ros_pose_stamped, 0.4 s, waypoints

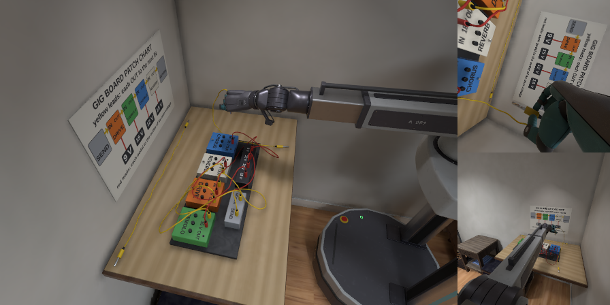R 848 20 293, 55 -71 -43, 79 62 0, 0, tips 18 36 104, 19 59 105, 7 32 69, -8 29 64, -17 31 56. Base. Camera 548 820 902, 25 -64 -72, -94 -35 -1
pose: {position: {x: 0.8479, y: 0.0203, z: 0.2933}, orientation: {x: 0.371, y: 0.761, z: -0.234, w: 0.478}}
gripper: {position: 0.0000}
thumb: {thumb_x: 0.0183, thumb_y: 0.0361, thumb_z: 0.1038}
index: {index_x: 0.0188, index_y: 0.0594, index_z: 0.1046}
middle: {middle_x: 0.0069, middle_y: 0.0321, middle_z: 0.0692}
ring: {ring_x: -0.0078, ring_y: 0.0287, ring_z: 0.0638}
little: {little_x: -0.0167, little_y: 0.0314, little_z: 0.0556}
base: {forward: 0.0000, left: 0.0000, turn_left: 0.000}

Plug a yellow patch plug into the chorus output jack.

pose: {position: {x: 0.8410, y: 0.0391, z: 0.2333}, orientation: {x: 0.370, y: 0.760, z: -0.235, w: 0.479}}
gripper: {position: 0.0003}
thumb: {thumb_x: 0.0184, thumb_y: 0.0412, thumb_z: 0.1004}
index: {index_x: 0.0199, index_y: 0.0532, index_z: 0.1014}
middle: {middle_x: 0.0069, middle_y: 0.0321, middle_z: 0.0690}
ring: {ring_x: -0.0082, ring_y: 0.0286, ring_z: 0.0635}
little: {little_x: -0.0165, little_y: 0.0312, little_z: 0.0569}
base: {forward: -0.0002, left: -0.0004, turn_left: 0.000}
